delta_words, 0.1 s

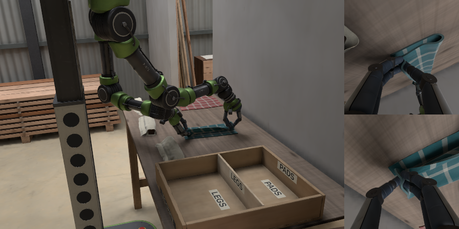R 284 640 1528, 3 99 13, -98 0 22, 0, tips 0 -6 146, 12 6 147, -12 6 148. L 45 648 1476, 52 83 20, 22 -36 91, 0, tips 0 7 147, 12 -5 148, -12 -6 147. Base. Camera 685, -2 35 94, 100 4 0

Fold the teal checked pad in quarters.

R right 2 down 4 tipaway 0t500515493i500489495m500487494 L down 3 near 3 cw 1t500485493i500512494m500511495 B500500500
